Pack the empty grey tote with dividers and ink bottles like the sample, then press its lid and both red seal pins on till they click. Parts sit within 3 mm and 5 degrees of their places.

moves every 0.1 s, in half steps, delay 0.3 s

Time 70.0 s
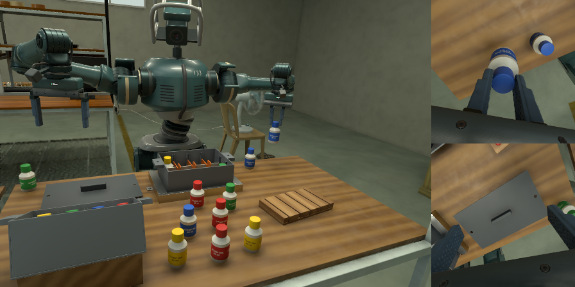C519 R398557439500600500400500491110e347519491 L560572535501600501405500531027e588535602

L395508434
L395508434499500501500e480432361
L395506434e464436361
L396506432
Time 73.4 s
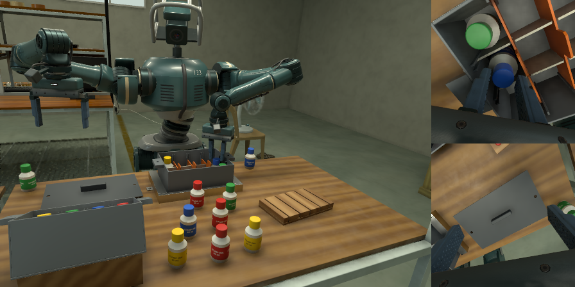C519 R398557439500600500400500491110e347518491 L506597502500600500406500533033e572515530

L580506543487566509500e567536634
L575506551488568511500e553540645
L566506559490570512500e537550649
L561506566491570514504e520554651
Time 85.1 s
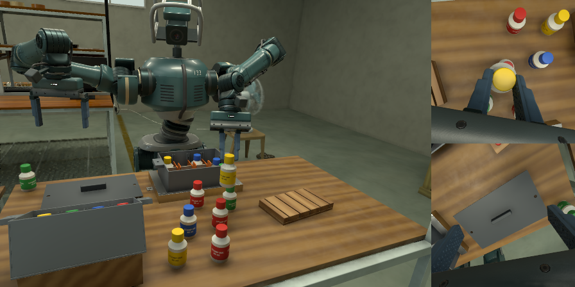C519 R398557439500600500400500491110e347518491 L511573435502589454400500497027e549501518

L429506606500500500500
L431506602
L437506594
L452504572
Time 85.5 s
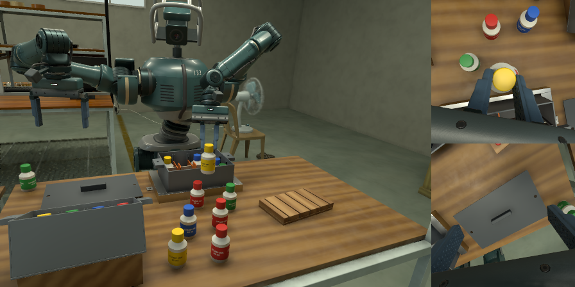C519 R398557439500600500400500491110e347518491 L496574457502589454400500497027e545489525

L468502548e476482509
L485502522e486490505
hold
hold
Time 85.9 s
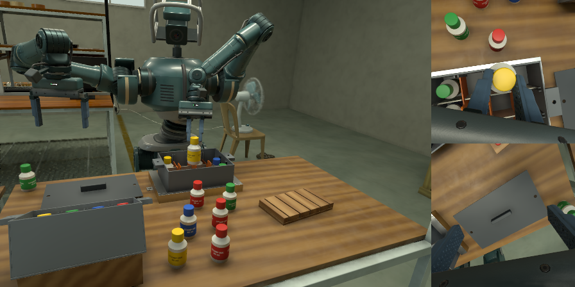C519 R398557439500600500400500491110e347518491 L485575476502589455400500497027e537480529

hold
L500518500
L501540501
L500562503
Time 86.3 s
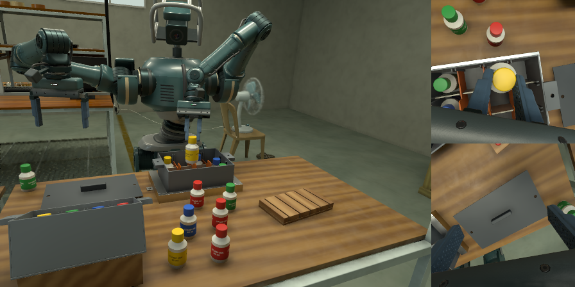C519 R399557439500600500400500491110e347518491 L484575477501589455400500497027e536480529

L500572500
L500578500e475538455
L500578500e478544455
L499568501e483544461
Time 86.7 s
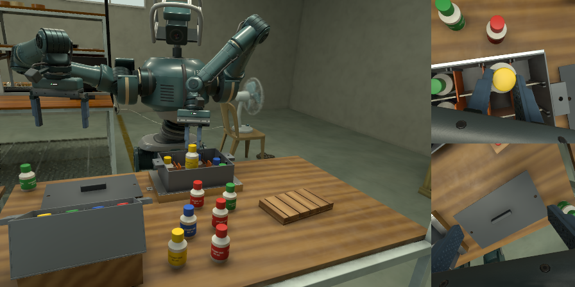C519 R398557439500600500400500491110e347518491 L484585477501589455400500497027e534483525

L500554500e491540470
L500532500e496526481
L500516500499500501510e499514490
L500504500499500499506e499504496
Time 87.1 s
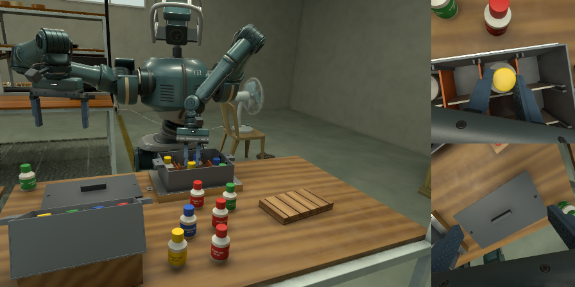C519 R398557439500600500400500491110e347518491 L484601477502589455400500497027e529494515

L500502500e499502499
L500500500500500500500e499500501
hold
hold
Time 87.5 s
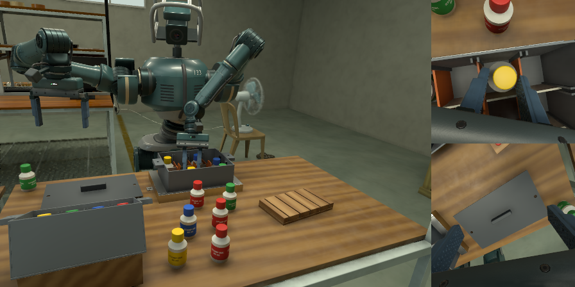C519 R398557439500600500400500491110e347518491 L484603477502589455400501497033e529496513

hold
hold
R521508502500502500496 L500478500
R546518506499506499489 L501454501
R576528511499510499500 L517430506503500500500e519444547
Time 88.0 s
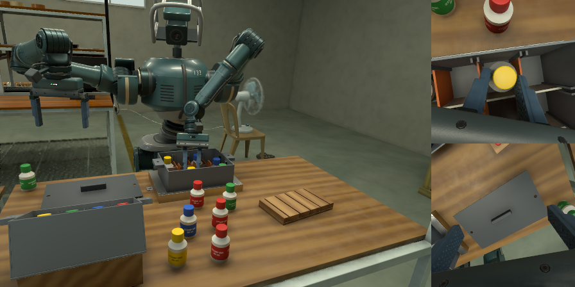C519 R398557439500600500400500491110e347518491 L484603477501589454400500497033e529495513

R596534515500512500491 L536424513506500500500e537438564
R611540517500514500500 L568438527508500500500e567452572
R617542517500514500492e564474449 L598464538514500501500
R617542517499514499500e576478446 L613478542515500502500e632514574
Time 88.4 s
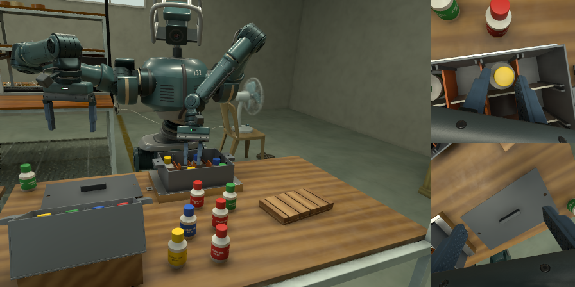C519 R407560440500600499400500495099e350516488 L485595478502589455400500497033e531489519

R617544517500514497491e584476449 L616480543514500501500e660554581
R617542517500514497500 L617482544516500499500e659582592
R617542517499516499492 L617482544516500499500e638596604
R617542517499516499500 L616482545517500501500e609594612
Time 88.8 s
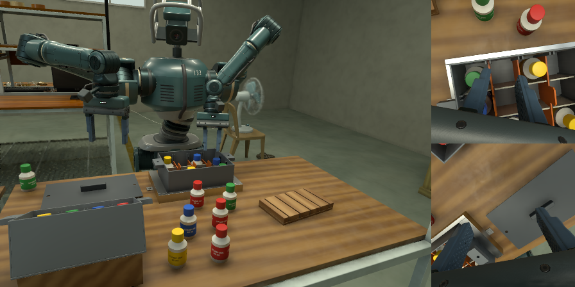C519 R434570444500600500400500506078e368508474 L506584485501593463400499497033e560487538

R617542517499514499491 L617480544518500499500e578578610
R615542516500514497500 L617480544517500498500e555570607
R614542517500514497493 L616480545516500499500
R611542517499514499500 L616480545516500499500
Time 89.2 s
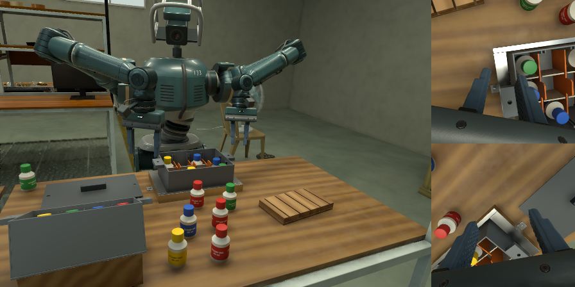C519 R458579447500600500401500517061e391505466 L530580494500597474400499497033e584506561

R604538515499514499496 L617478544516500499500e514552574
R583530510500512500500 L617478544516498499500
R558520506 L616478543517498498500
R528510504499502499500 L612478541516500499500
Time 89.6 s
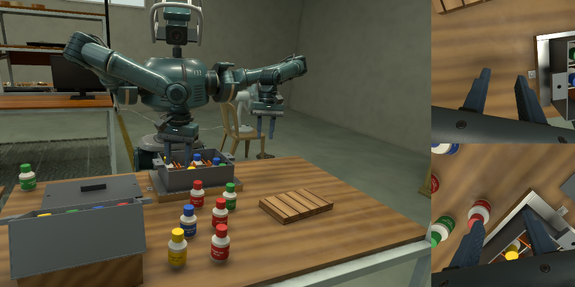C519 R482588451500600500404500527046e414509462 L554576504499599484400499498033e590518581

R508504500 L603478538516500499500
L584482531511498498500
L560488521509498497500
L532494508
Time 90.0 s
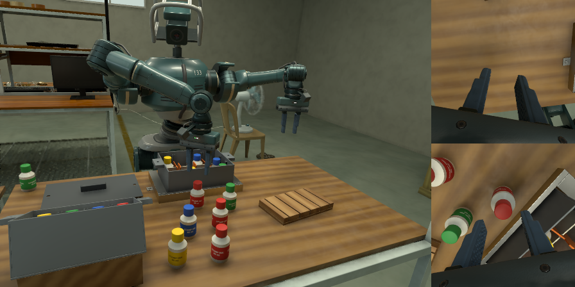C519 R492592453500600500405500531046e422512462 L578572512499600495400499498033e590525590

L511498503
hold
hold
R499520501
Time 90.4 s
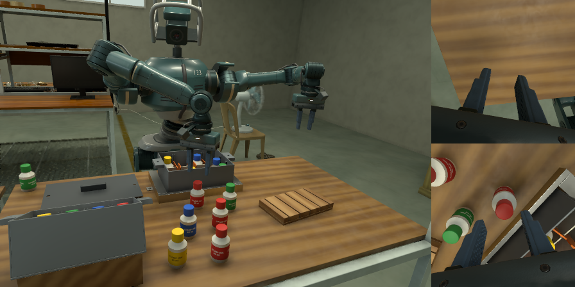C519 R492592452500600500405500531046e422512462 L588570516499600500400499497033e590526591

R500540503500502500494
R500554503
R501550501500500500495
R499534501e510512499
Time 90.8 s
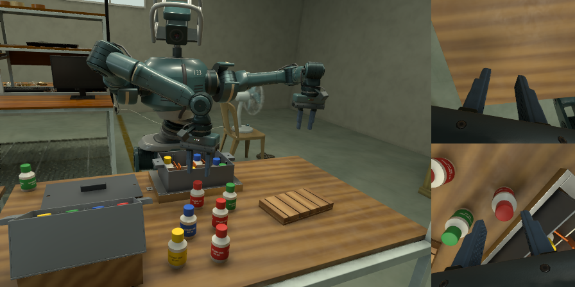C519 R492596453500600500405500532042e422513461 L588570516500600500400500497033e590526591

R500516500500500500485
hold
hold
hold
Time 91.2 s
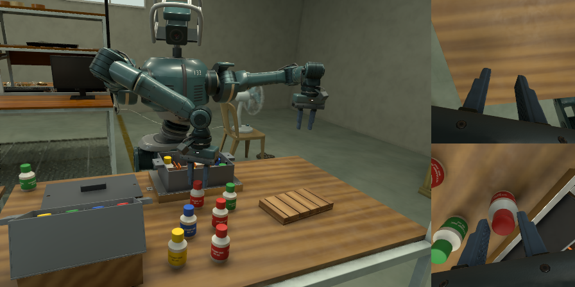C519 R492603453500600500405500532028e424517461 L588570516500600500400500497033e590526591

R500500500500500500494
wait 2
R500480500
R500456500
R500426500
R500408500
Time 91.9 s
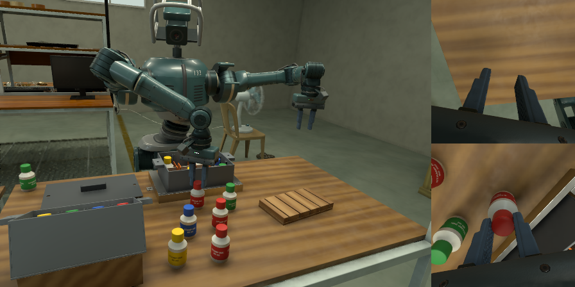C519 R492602453500600500405500532027e424516461 L588570516500600500400500497033e590526591

R499398501
R500400508e487452518
R504414534e493450522
R512432566
